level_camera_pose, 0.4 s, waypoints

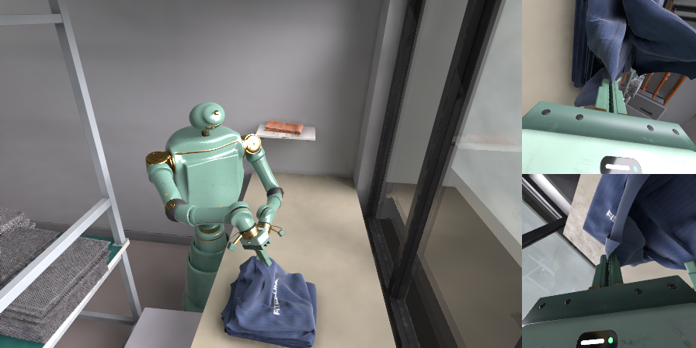R 27 813 846, 46 85 -23, -63 50 59, 3. L -4 956 1022, -16 53 -83, -10 -85 -52, 3. Base. Camera 1877, 0 47 88, 100 -1 0
R507703461546585477437550559003 L499739505484553417490415448003 B500500500

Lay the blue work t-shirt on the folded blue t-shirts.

R507703461547585477437550559000 L499739506484553417490415448000
